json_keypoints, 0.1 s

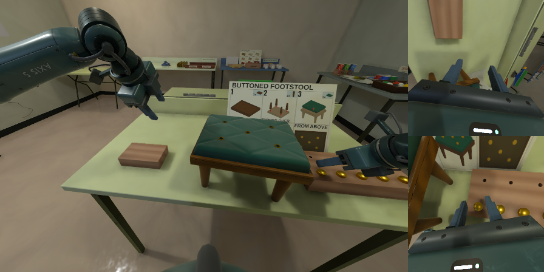R 417 -363 905, 58 13 -80, 23 -97 1, 41. L 513 160 1033, 53 -11 -84, 82 -18 54, 59. Base. Camera 117 2 1201, 82 2 -57, 3 -100 0
{"right": {"points": [347.7, -378.8, 1001.4, 410.0, -333.1, 904.7, 424.2, -392.4, 905.1]}, "left": {"points": [449.1, 172.7, 1133.8, 545.4, 152.4, 1054.5, 480.2, 166.7, 1011.5]}, "base": [0.0, 0.0, 0.000]}

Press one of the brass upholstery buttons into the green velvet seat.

{"right": {"points": [347.7, -378.3, 1002.2, 409.9, -332.8, 905.2, 424.1, -392.1, 905.7]}, "left": {"points": [448.9, 172.9, 1134.1, 545.3, 152.7, 1054.8, 480.1, 166.8, 1011.7]}, "base": [0.0, 0.1, 0.000]}
